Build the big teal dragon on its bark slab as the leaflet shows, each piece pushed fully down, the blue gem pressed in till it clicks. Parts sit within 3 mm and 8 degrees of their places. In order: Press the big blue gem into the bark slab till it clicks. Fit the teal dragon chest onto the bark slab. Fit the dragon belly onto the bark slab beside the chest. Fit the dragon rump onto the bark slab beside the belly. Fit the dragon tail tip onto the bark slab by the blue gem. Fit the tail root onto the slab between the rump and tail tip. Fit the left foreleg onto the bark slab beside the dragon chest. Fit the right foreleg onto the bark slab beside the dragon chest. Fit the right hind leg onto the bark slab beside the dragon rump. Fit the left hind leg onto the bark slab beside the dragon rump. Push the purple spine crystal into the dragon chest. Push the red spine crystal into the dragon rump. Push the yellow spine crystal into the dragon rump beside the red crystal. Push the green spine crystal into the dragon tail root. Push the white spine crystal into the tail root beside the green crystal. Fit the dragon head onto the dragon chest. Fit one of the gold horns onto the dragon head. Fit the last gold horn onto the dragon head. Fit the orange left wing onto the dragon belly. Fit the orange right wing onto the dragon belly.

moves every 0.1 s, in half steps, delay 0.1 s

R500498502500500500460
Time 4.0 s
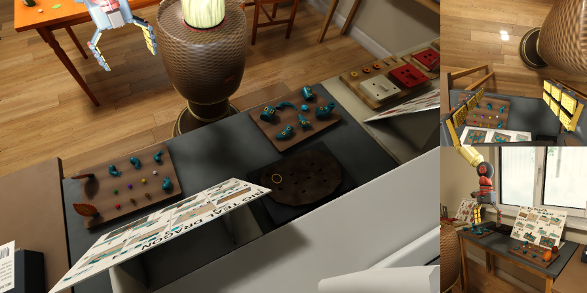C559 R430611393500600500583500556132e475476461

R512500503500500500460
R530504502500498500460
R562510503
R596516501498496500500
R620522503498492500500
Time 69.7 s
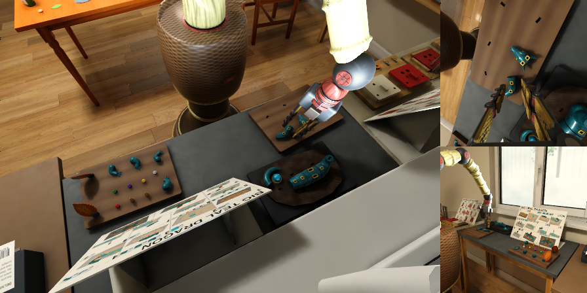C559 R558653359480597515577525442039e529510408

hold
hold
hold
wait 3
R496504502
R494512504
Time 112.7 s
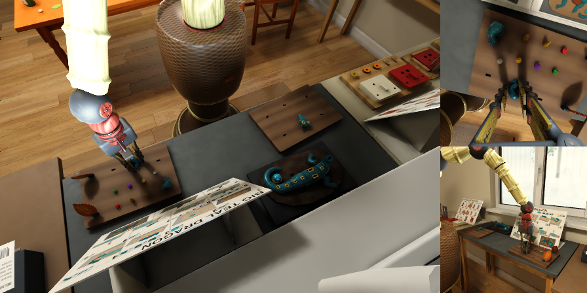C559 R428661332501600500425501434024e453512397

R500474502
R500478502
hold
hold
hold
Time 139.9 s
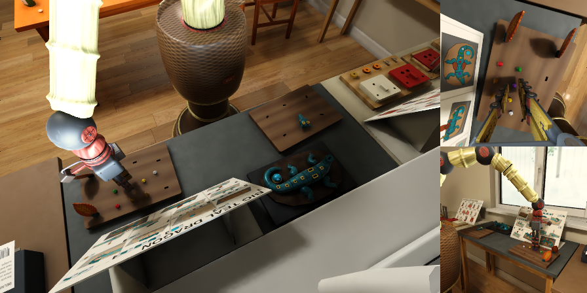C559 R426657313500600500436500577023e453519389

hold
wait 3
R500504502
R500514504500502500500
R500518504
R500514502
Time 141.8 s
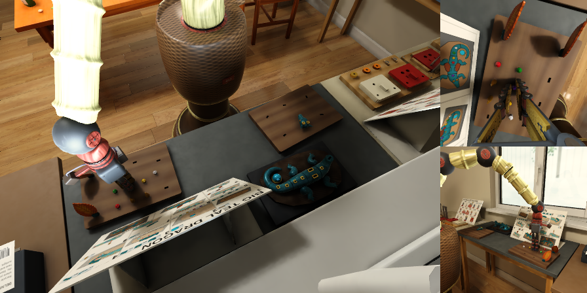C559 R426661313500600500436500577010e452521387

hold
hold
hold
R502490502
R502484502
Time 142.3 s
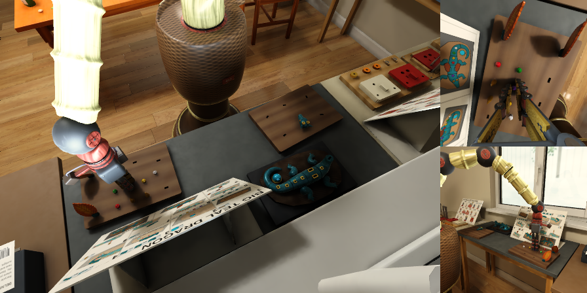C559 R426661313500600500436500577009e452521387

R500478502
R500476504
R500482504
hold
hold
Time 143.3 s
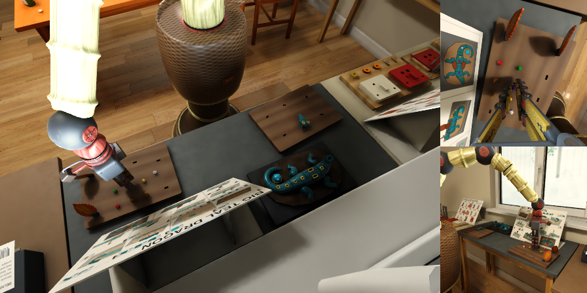C559 R427656313500600500437500577009e453519389

R600458524500498500500
R626468529
R634476531502496500500
R634482529502496498500
R634484529502494498500
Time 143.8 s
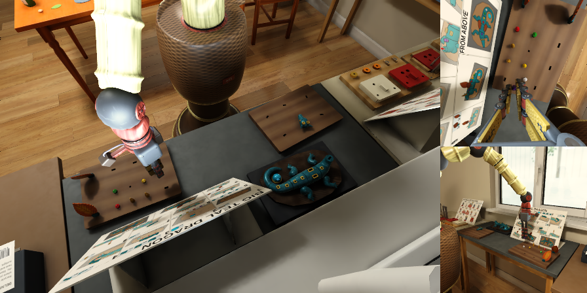C559 R455648319499600500435500576009e467508395

R634484531500494498500
R636484530500494498500
R636482528500494498500
R638484524502492498500
R637484518502492498500
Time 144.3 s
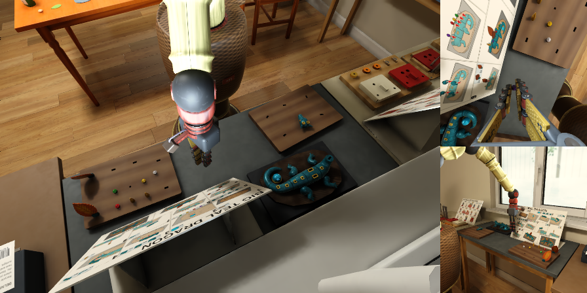C559 R489644326499600500431500573009e484501400

R637484514502492498500
R637484512500492498500
R639484508500492498500
R638484502500494498500
R638484494500494498500
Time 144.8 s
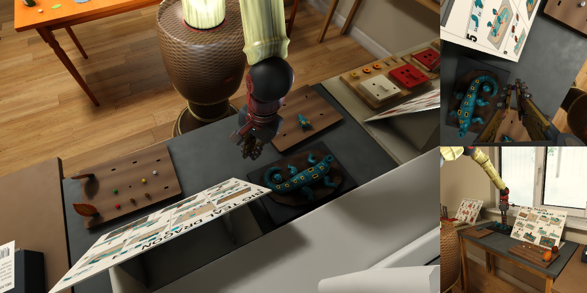C559 R527641329499600500426499567009e504501403

R638486488500494498500
R637486482
R637488478500496498500
R631496479
R613510482
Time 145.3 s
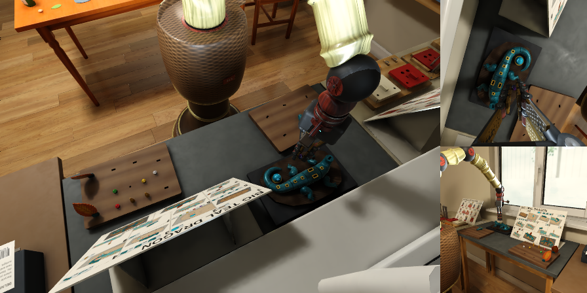C559 R558638325499600501424499565009e518507401

R587522487
R550528493
R518524497
R500514498
hold
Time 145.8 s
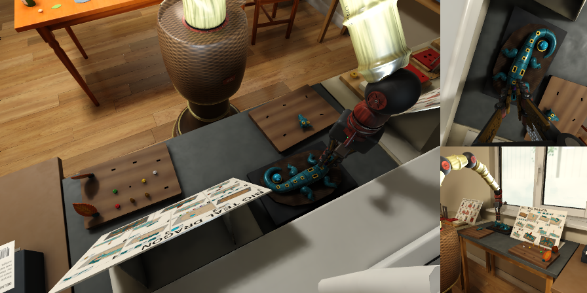C559 R574644323499600501424499565009e529516397

R496498500
hold
hold
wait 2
R496496500
hold
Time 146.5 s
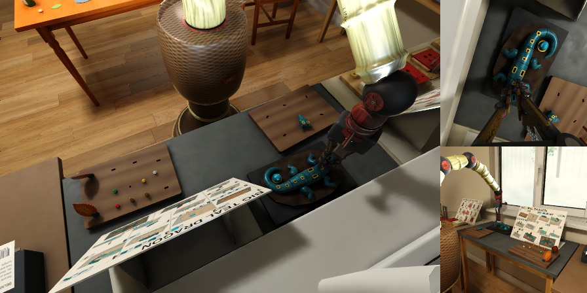C559 R574645322499600500424499565009e528516397

R496496500
hold
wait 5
R496498500
R494500498500500498500
R494502496
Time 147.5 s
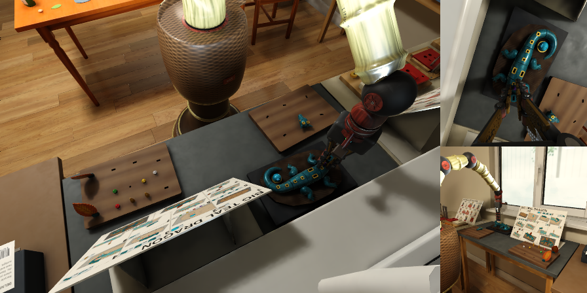C559 R574645322500600500424499565009e528516397

R496504498
R498508500
R498510502
R498510502
R498508502
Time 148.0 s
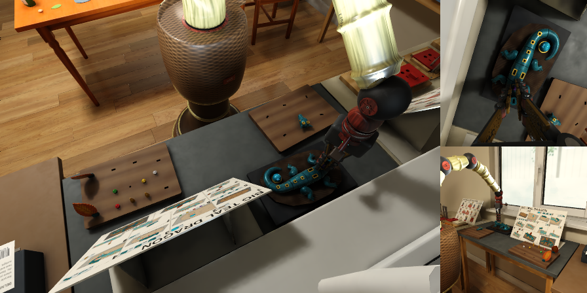C559 R573647322500600500424500565009e528518396

R496508502
R498508500
R498510500
R498516500
R498498500
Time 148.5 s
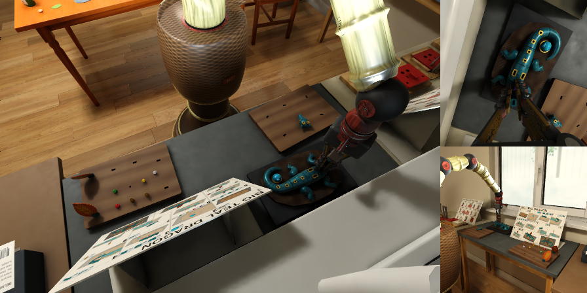C559 R573649322500600500424500565009e529519395

hold
hold
hold
hold
hold
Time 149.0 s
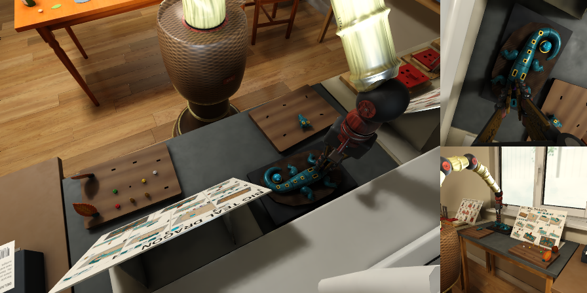C559 R573649322500600500424500565009e529519395

R498498502500500500510
hold
hold
hold
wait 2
R496492502
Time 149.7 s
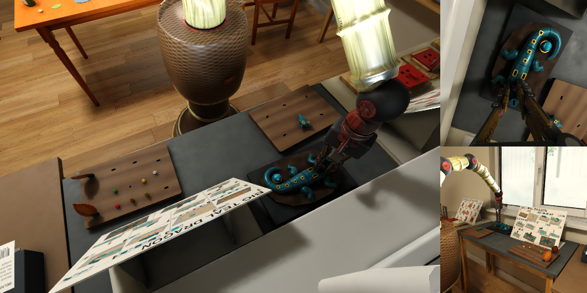C559 R573649322500600500424500565019e529519395

R494474502
R482452505500500500504
R449436515
R409440527500502500500
R380460537
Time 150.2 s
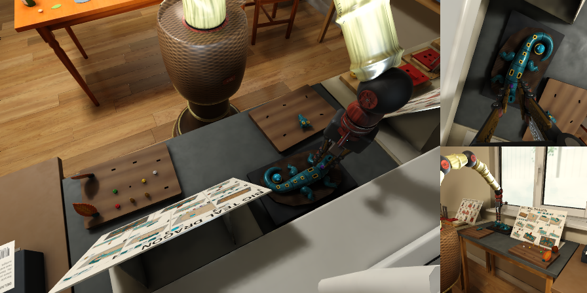C559 R569642323500600500424500565020e525512398

R366484540500504500500
R362500540502506500500
R362506536502508502500
R359508526502508502500
R359506514500510502500
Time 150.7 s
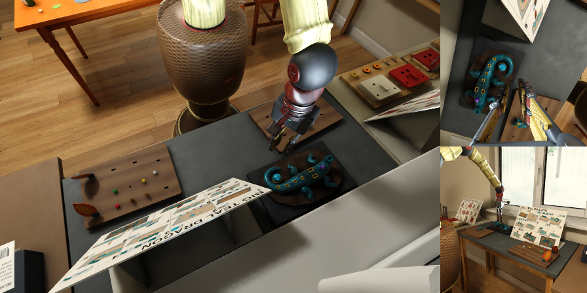C559 R534638333501600500427501568023e504498407

R358506502500512502500
R359506490500512502500
R359508480500512502500
R360508470500512502500
R364508462500514504500
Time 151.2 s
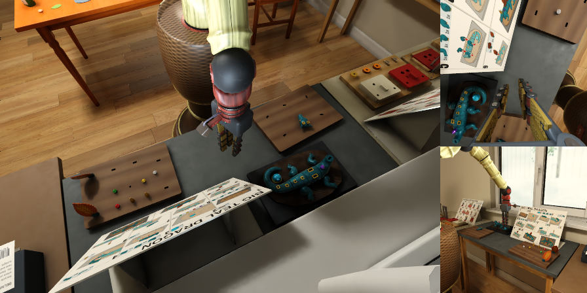C559 R501640332502600500433501575023e491497406

R367508455500514504500
R369508449500512502500
R369508445498512502500
R371506441498510502500
R372508439498510504500
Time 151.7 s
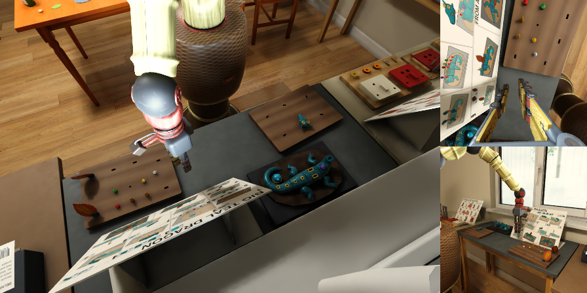C559 R467642320501600500442501582023e475503398

R372508437498508504500
R372510439498506502500
R374514439498506502500
R383524444
R405540455498504502500
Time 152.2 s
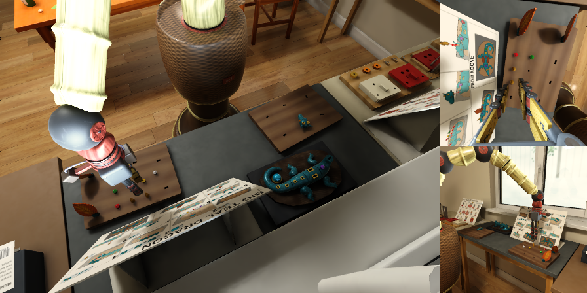C559 R435645305501600500448500585023e458516388

R434548468498502502500
R465544484
R486528493
R498512500
R502502502
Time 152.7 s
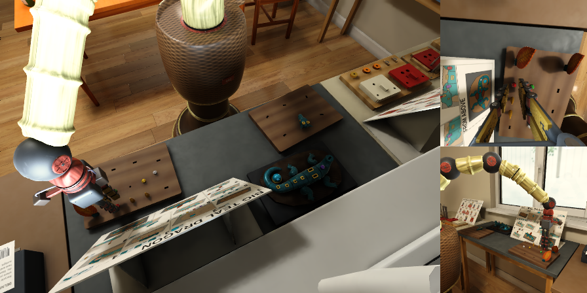C559 R420656297500600500449500586023e450530381

R502498502
hold
hold
hold
hold
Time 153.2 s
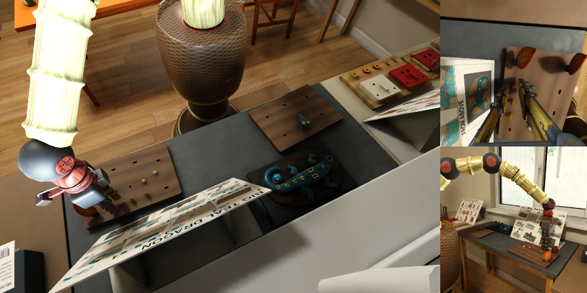C559 R420657297500600500449500586023e450530381

R504496504
hold
hold
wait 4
R500504504
R500512506
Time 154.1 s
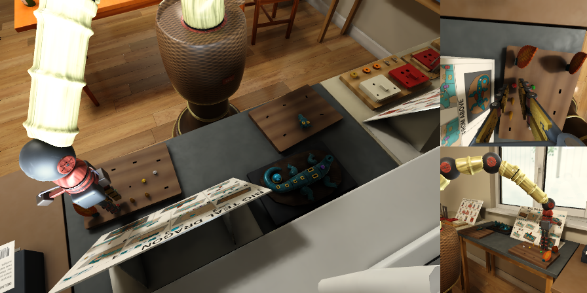C559 R420657297500600500449500586023e450530381

R500518506
R500512502
R500504502
R500498502
R500496504500500500476
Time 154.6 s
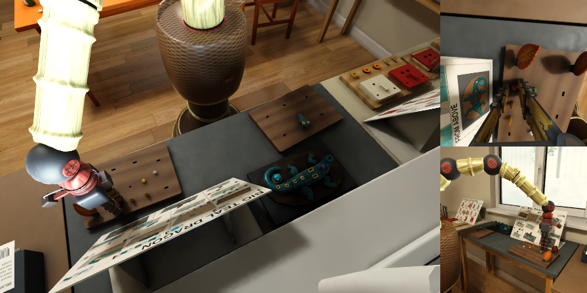C559 R420661298500600500449500586023e450532380

hold
R500498502
hold
hold
hold
hold
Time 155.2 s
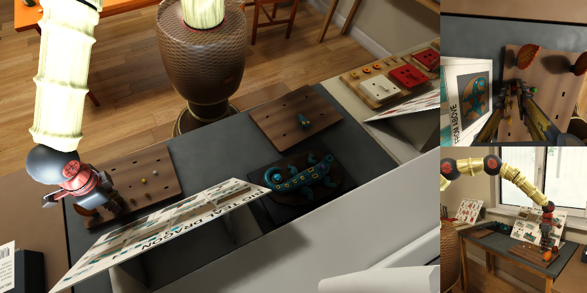C559 R420661297500600500449500586011e450532380

hold
hold
hold
hold
R500490504
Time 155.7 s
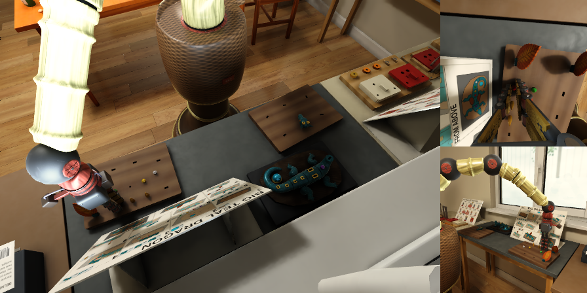C559 R420661297500600500449500586009e450532380

R500482504
R500476502
R502476502
R502482502
hold
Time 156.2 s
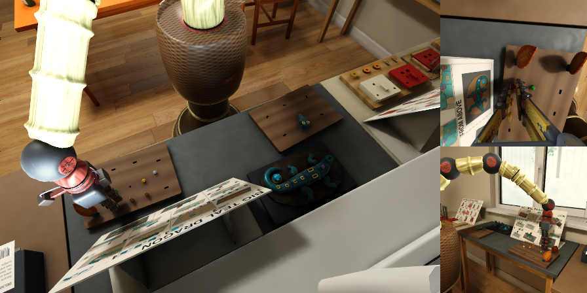C559 R420657298500600500449500586009e450530381

hold
hold
R504478506
R517456511
R549438525
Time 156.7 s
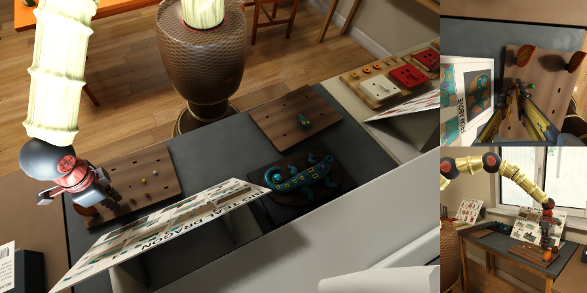C559 R421655298500600500449500586009e450529381

R585436543
R613450556
R624466561502498500500
R628480565502496498500
R628482563502496498500
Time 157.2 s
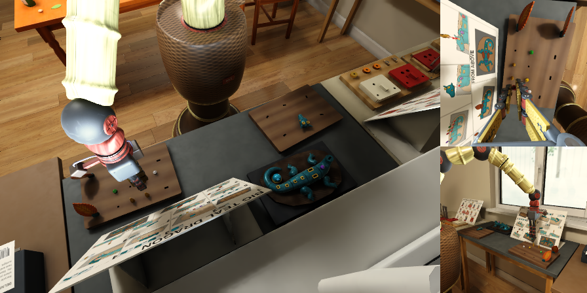C559 R448643311499600499448500585009e466509393

R628482565502496498500
R628482563502496498500
R630482561502494498500
R631482557502494498500
R635482551502494498500
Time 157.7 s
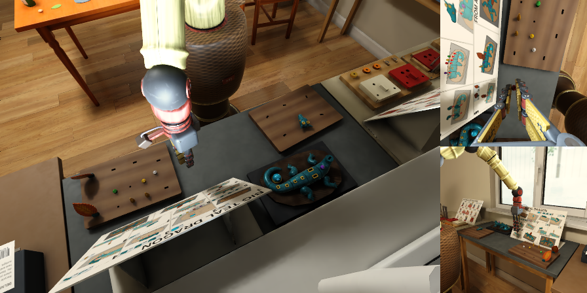C559 R477640324499600499445500583009e479500401

R637482542502494498500
R638484532502494498500
R639484522500494498500
R643484506500496498500
R642484490500496498500
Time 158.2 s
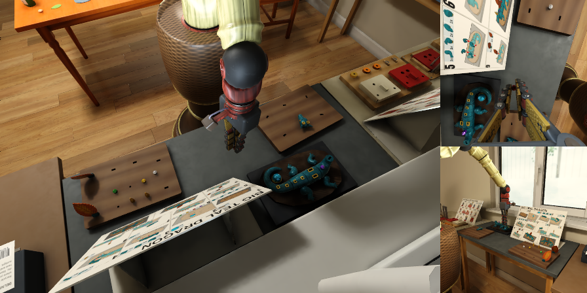C559 R512636333499600499441500581009e494496408

R636486468502496498500
R633490450
R629498437500498498500
R621508435
R597528446498498498500
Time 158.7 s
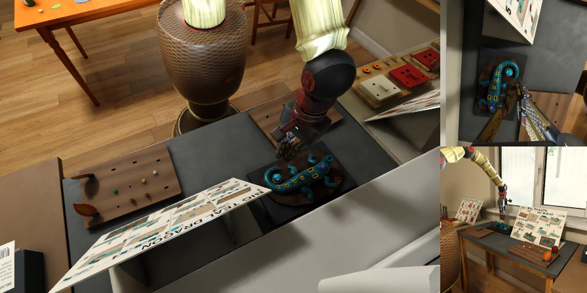C559 R546635322499600501439499579009e511503402

R570546462
R537548480
R512534491
R500516498
hold
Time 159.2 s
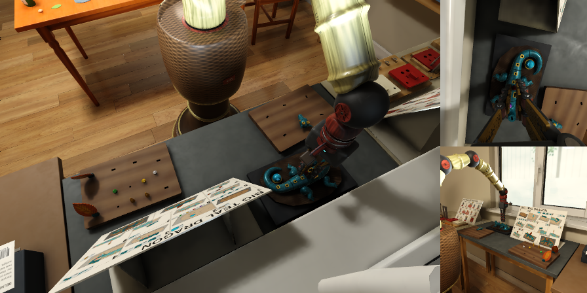C559 R558644315500600500438500579009e520515394

hold
hold
hold
R498498502
R496498500
hold
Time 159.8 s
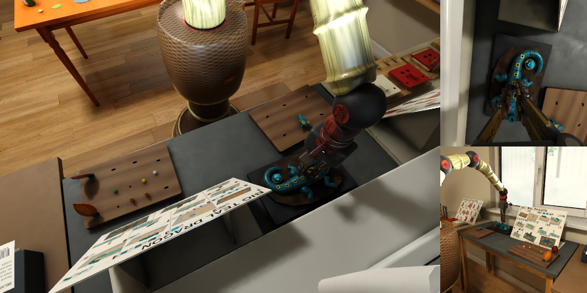C559 R558645315500600500438500579009e521516393

hold
hold
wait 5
R498496504
hold
hold
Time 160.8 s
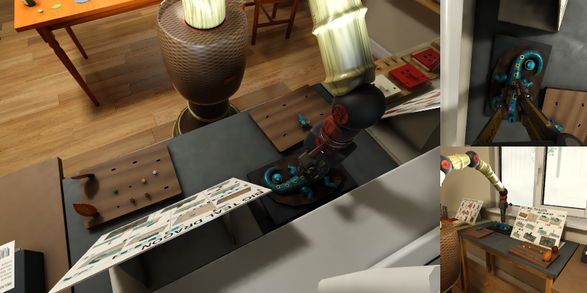C559 R558645315500600500438500579009e520516393

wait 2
R496498498
R494500496
R494504498
R496506500
R498508502
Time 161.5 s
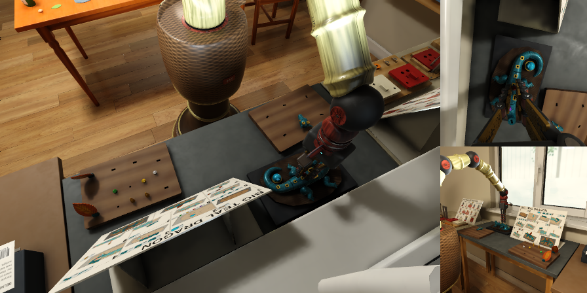C559 R557646314500600500438500579009e520516393

R498508502
R498508502
R498508502
R498510502
R498510502
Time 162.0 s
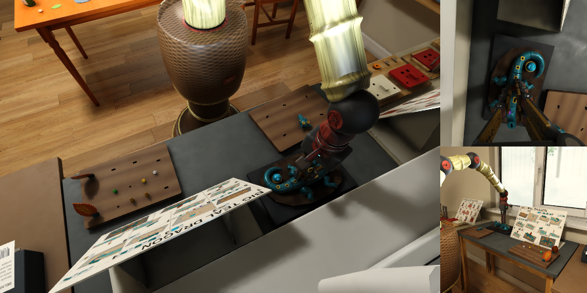C559 R557648314500600500438500579009e520518392

R498510502
R498516502
R500498500
hold
R498498502
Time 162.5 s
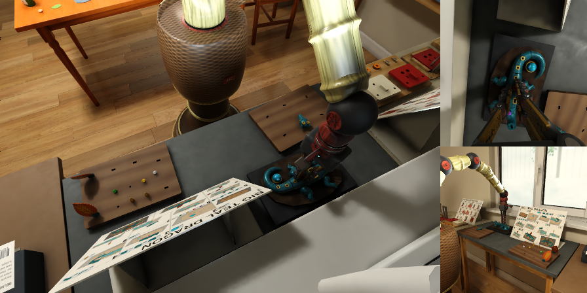C559 R557649314500600500439500579009e521518391

hold
hold
hold
R498498502500500500510
hold
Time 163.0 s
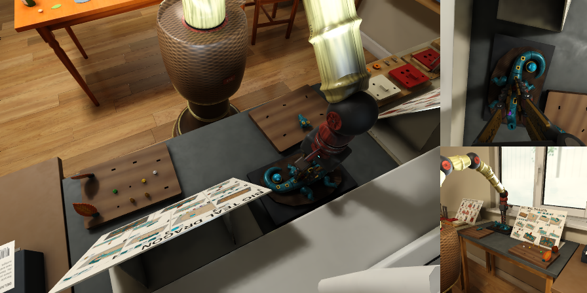C559 R557649314500600500438500579009e521518392

hold
hold
hold
R500496502
R500494502
R498480502
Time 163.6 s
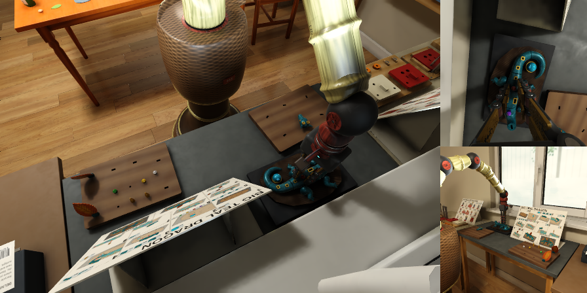C559 R557649314500600500438500579020e521518392

R494460504500500500504
R467442520
R434434538
R401450558500502500500
R387474564
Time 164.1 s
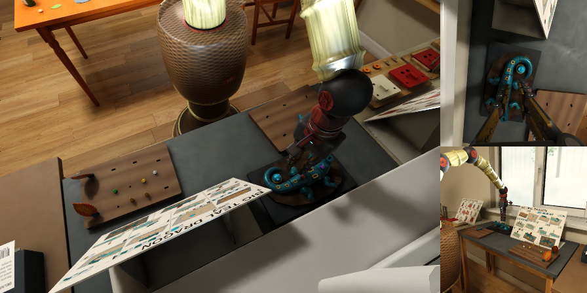C559 R549638319500600499439501579021e516509397

R377498565502504500500
R375504557502504500500
R370508545502504502500
R368508533502504502500
R365508516502506502500
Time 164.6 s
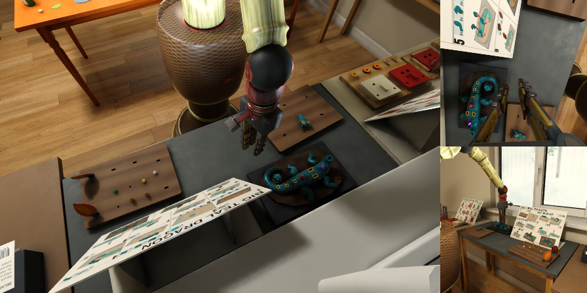C559 R518638333501600499441501581023e500497407

R362510504500506502500
R363510490500506502500
R365510482500506502500
R366510469500506502500
R366510465500506502500
